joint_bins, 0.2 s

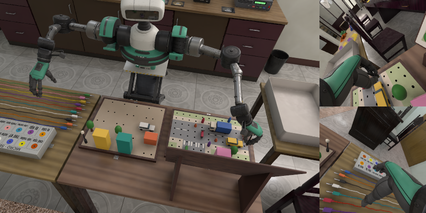R joints 85 97 -65 119 77 -68 35, 460 -422 1024, 1 0 -100, 98 -17 1, 96, tips 15 -12 123, 21 106 124, 4 106 125, -13 107 122, -28 104 102. L joints 119 73 -123 73 61 -80 95, 497 642 918, -1 2 -100, 0 -100 -2, 5, tips 15 -35 124, 24 -54 125, 6 -56 126, -10 -43 56, -22 -42 51. Torso joints 227. Base. Camera 1167 258 1790, -68 -8 -73, -18 98 5

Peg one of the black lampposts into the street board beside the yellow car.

128 128 128 128 128 128 128 255 128 128 128 128 128 128 128 128 128 128 128 128 128 128 128 114 125 127 118 129 143 131 0 128 128 128 128 128 128 128 128 128 128 128 128 128 128 128 128 128 128 128
